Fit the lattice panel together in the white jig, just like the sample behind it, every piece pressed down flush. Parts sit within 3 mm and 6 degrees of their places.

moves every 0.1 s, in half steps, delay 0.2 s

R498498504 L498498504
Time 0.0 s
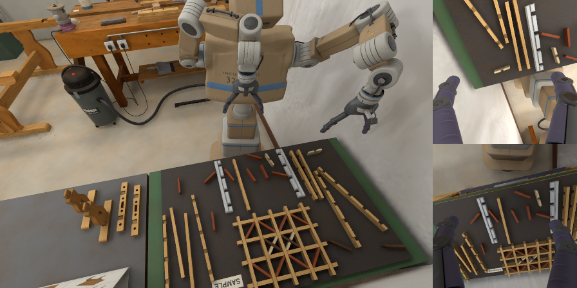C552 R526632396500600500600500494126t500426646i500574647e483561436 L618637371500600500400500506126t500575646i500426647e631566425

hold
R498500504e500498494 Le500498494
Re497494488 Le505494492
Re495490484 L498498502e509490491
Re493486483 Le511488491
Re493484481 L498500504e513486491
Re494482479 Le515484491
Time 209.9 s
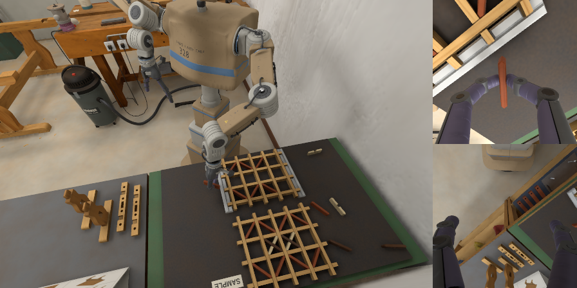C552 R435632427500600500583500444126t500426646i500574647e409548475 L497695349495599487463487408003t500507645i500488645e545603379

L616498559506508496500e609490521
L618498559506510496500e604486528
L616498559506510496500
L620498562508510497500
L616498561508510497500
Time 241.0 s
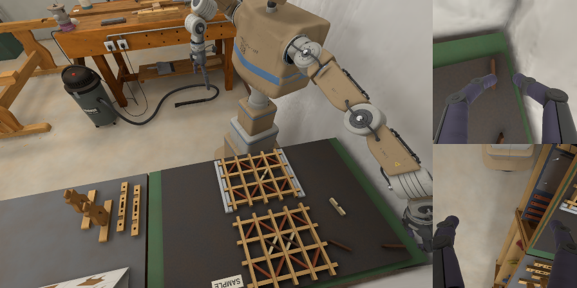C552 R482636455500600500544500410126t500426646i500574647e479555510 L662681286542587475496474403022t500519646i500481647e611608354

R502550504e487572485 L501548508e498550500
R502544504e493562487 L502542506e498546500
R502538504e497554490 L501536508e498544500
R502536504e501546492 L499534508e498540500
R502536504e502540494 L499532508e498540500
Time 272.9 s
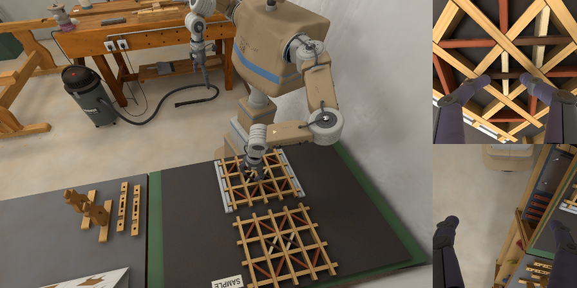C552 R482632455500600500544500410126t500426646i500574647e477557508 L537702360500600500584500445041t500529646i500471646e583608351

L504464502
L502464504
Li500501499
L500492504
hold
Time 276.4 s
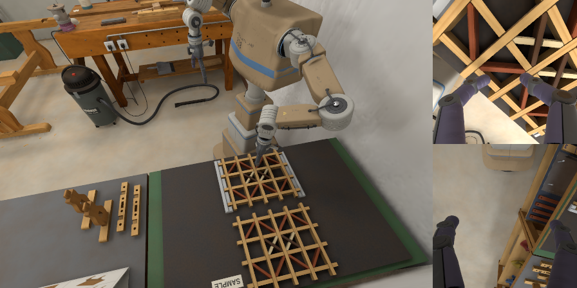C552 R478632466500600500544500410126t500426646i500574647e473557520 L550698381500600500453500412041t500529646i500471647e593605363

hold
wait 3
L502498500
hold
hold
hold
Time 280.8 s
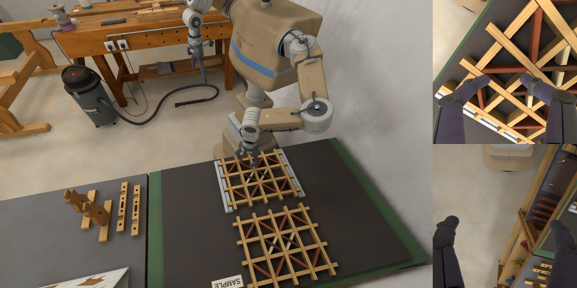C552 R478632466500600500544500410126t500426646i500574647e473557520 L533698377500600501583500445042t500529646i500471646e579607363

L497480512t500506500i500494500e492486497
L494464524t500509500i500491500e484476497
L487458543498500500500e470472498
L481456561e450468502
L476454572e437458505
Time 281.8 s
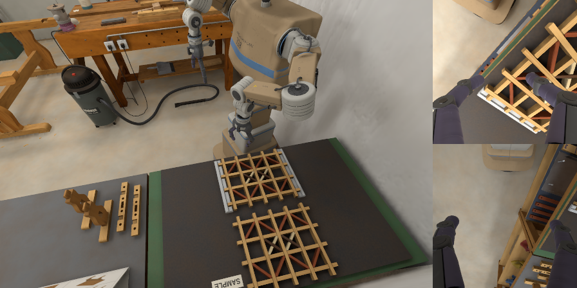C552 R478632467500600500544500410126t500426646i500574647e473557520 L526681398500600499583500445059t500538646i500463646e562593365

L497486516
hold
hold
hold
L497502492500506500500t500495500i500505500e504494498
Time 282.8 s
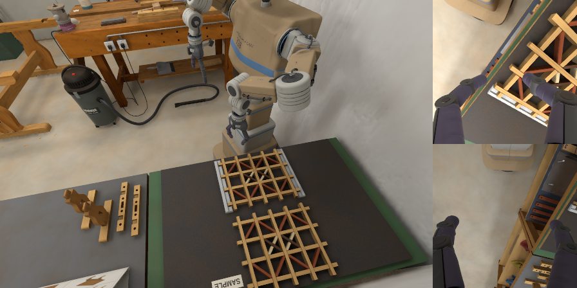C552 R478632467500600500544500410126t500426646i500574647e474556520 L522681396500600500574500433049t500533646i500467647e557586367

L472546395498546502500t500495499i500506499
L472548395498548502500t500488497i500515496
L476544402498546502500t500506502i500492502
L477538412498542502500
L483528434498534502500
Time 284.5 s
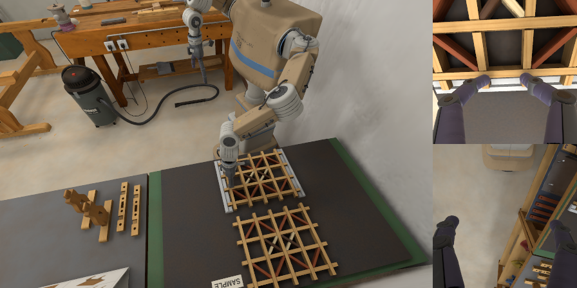C552 R478632466500600500544500410126t500426646i500574647e473556520 L511701355500600500519500402042t500530646i500471646e554598368

L502508504
L504512504
L504518502i500500501
L504518502
L504512502
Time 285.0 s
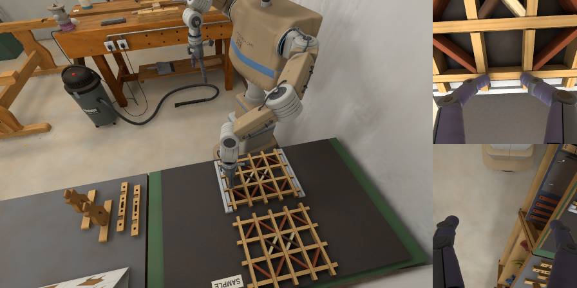C552 R478632467500600500544500410126t500426646i500574647e473556519 L511702355500600499519499402042t500530646i500471646e553599368

L504488502t500496500i500505500
L504464502t500492498i500510498
L504462504t500501500i500499500
L504478506t500503501i500496501
hold
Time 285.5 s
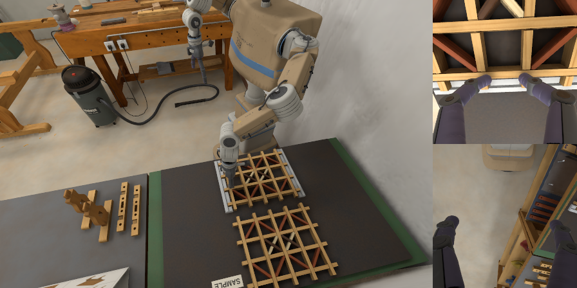C552 R478632466500600501544500410126t500426646i500574647e474557519 L511700355500600500519500402034t500526645i500475646e554597368

hold
L505480514t500506500i500494500
L510464531t500509500i500490500
L515456559
L521456584
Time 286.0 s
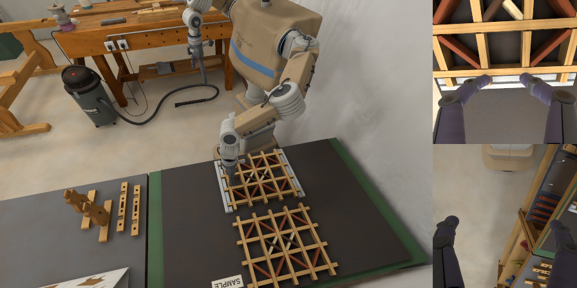C552 R478632466500600500544500410126t500426646i500574647e473556520 L511696356500600500519500402043t500530646i500471646e556595367

L526456600
L528458608
L529456613e496480504
L527458610e481476509
L528460605
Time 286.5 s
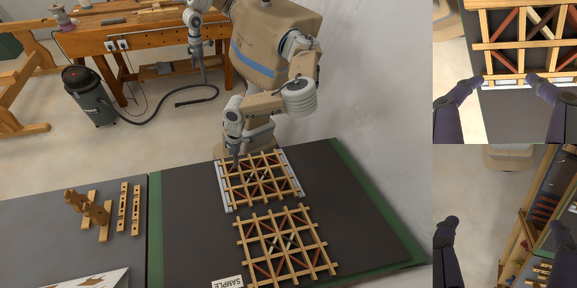C552 R478632467500600500544500410126t500426646i500574647e474557520 L518685380499600499519499402059t500538646i500462646e562588365

L525462592
L520476572
L513490545
L506498525
L503498510502500498500
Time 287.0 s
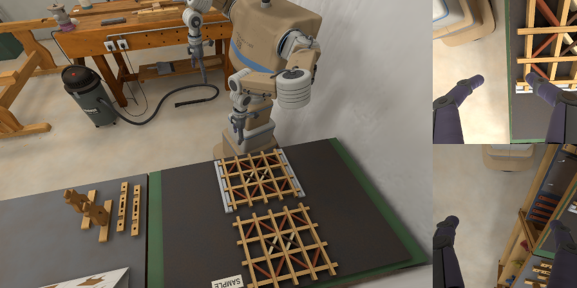C552 R478632467500600500544500410126t500426646i500574647e474557519 L524677402499600499519499402059t500538646i500462646e555584368

hold
hold
L509502491t500495500i500505500
L518510475
L538520451t500495500i500505500
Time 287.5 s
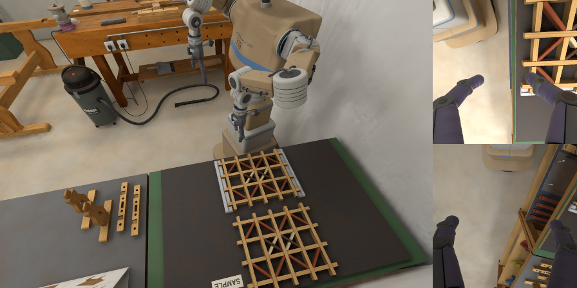C552 R478632466500600500544500410126t500426646i500574647e474557520 L524677404500600500519500402059t500538646i500462646e556584368

L557528434t500495500i500505500
L576534424t500499500i500501500e608524474
L588538423t500492498i500511498e618524483
L594538429t500498500i500503500
L601538436t500492498i500510498
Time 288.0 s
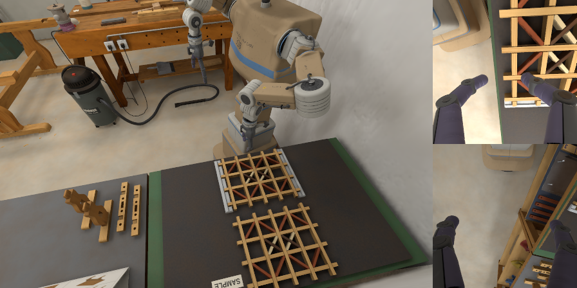C552 R478632466500600500544500410126t500426646i500574647e474557520 L536683390500600501519501402046t500531646i500468646e574589362

L606538448t500502501i500498501
L610538456
L609534466t500504501
L600528476498498500500
L575522488
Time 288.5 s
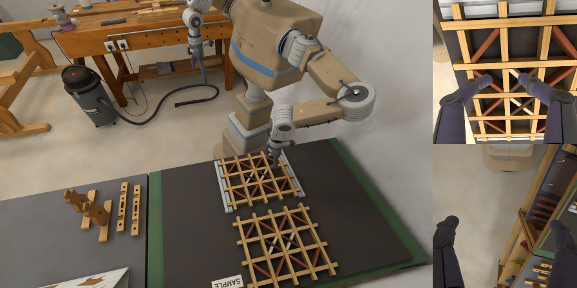C552 R478632466500600500544500410126t500426646i500574647e473556520 L565695372500600501519501402039t500528646i500473646e612597367

L544514495498500500500
L520506500
hold
hold
hold
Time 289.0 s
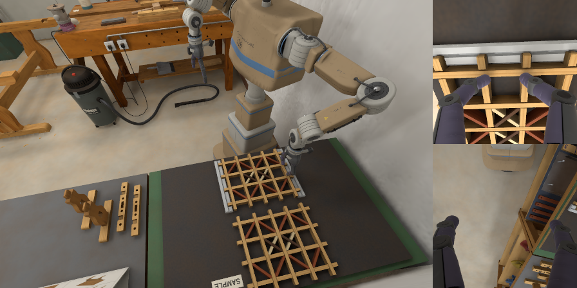C552 R478632467500600500544500410126t500426646i500574647e473556520 L579700369500600500520500402041t500529646i500472647e622597372

L502498504
L502502504
L502504504
L502506502
L502508502500502502500
L502510504
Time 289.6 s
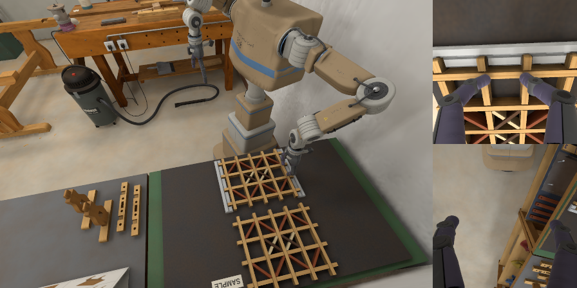C552 R478632466500600500544500410126t500426646i500574647e473556520 L580702369500600500520500402041t500529646i500472647e622597371

L502512504
L502518502i500499501
Li500498501
L500512502i500499501
L500488502t500496500i500505500e502494500
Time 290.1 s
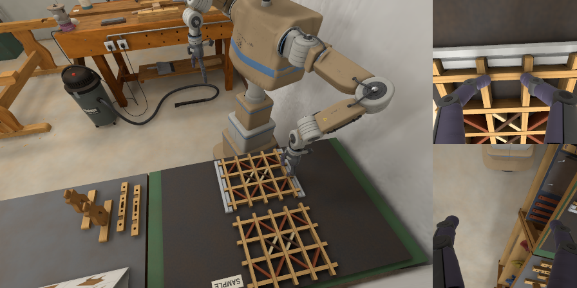C552 R478632467500600500544500410126t500426646i500574647e473556519 L580703369500600499519499402041t500530645i500472645e621597371

L500464502t500492499i500511499e513492507
L502462504t500501500i500499501e515490507
Le506496504
hold
hold
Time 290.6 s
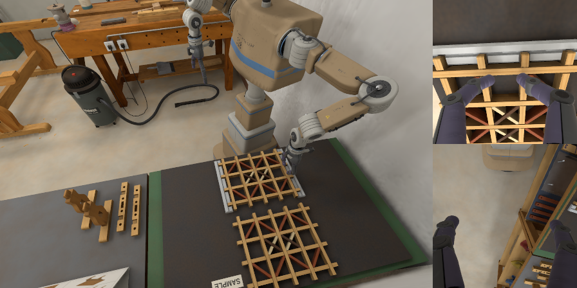C552 R478632466500600500544500410126t500426646i500574647e473557519 L580698369500600500519500402030t500525645i500478645e623596372

L502480498t500506500i500493500
L504456496t500509500i500490500
L504424494
L504406494
Re504500496 L506416494500500498500e511482509
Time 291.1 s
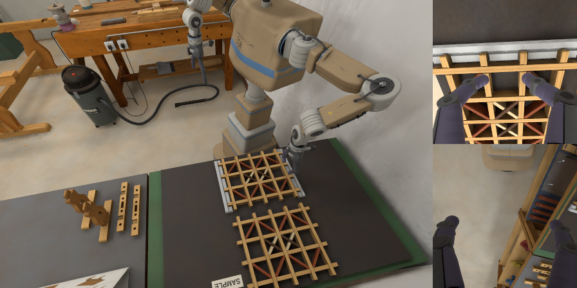C552 R478632466500600500544500410126t500426646i500574647e473556520 L580694368499600500519500402050t500534646i500467647e626595374

L504444496e502480502
L502470498
hold
L502496502
hold
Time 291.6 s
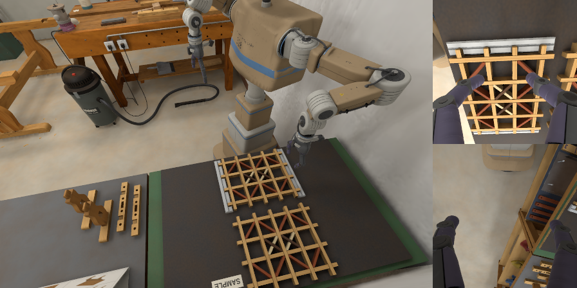C552 R478632467500600500544500410126t500426646i500574647e473556520 L581677367500600500519500402059t500538646i500462647e630592377

hold
hold
hold
hold
hold
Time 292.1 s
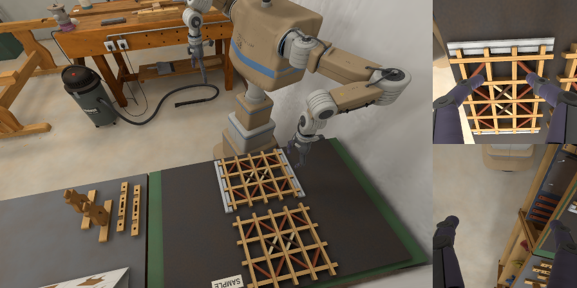C552 R478632466500600500544500410126t500426646i500574647e473556520 L581677367500600500519500402059t500538646i500462647e630592377

hold
hold
hold
hold
hold
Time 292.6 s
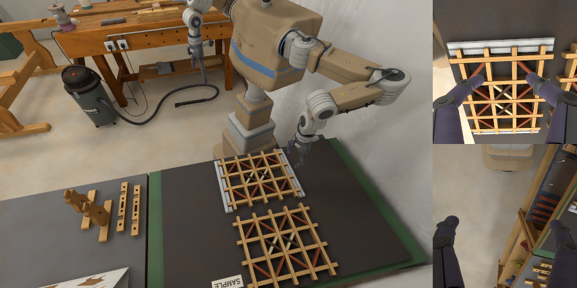C552 R478632466500600500544500410126t500426646i500574647e473556520 L581677367500600500519500402059t500538646i500462647e630592377

done
